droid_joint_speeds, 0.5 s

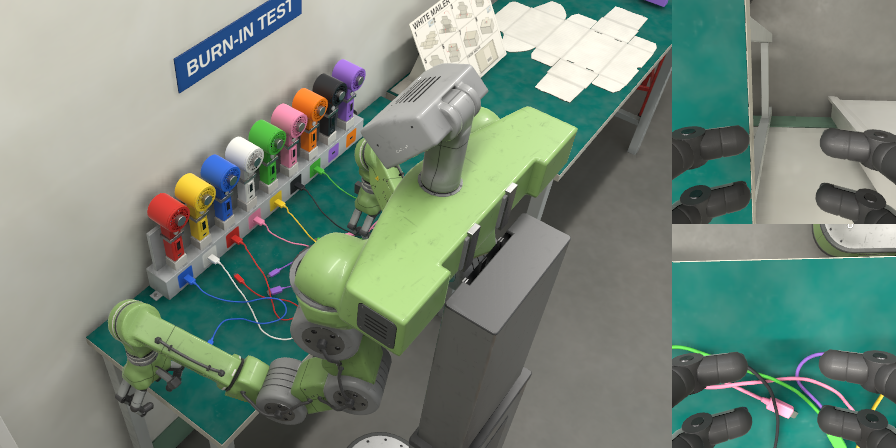R joints 27 -23 48 89 113 154 -3, 367 -348 79, -4 0 -100, 0 100 0, 38, tips 18 -27 131, 18 27 131, -18 27 130, -18 -27 130. L joints 22 -17 54 78 115 154 2, 427 338 110, 0 0 -100, 0 100 0, 38, tips 18 27 131, 18 -27 131, -18 -27 130, -18 27 130. Torso joints 749. Base. Camera -352 795 1531, 40 -55 -73, -79 -61 3

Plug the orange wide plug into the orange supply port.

[0.03, 0.02, -0.01, -0.02, 0.02, -0.01, -0.02, 0.70, 0.000, 0.000, 0.000, 0.000, 0.000, 0.000, 0.000, 0.000, 0.000, 0.000, 0.000, 0.000, -0.03, -0.02, 0.02, 0.01, -0.02, 0.01, 0.01, 0.70, 0.000, 0.000, 0.000, 0.000, 0.000, 0.000, 0.000, 0.000, 0.000, 0.000, 0.000, 0.000, 0.000, 0.000, -0.081, 0.004]
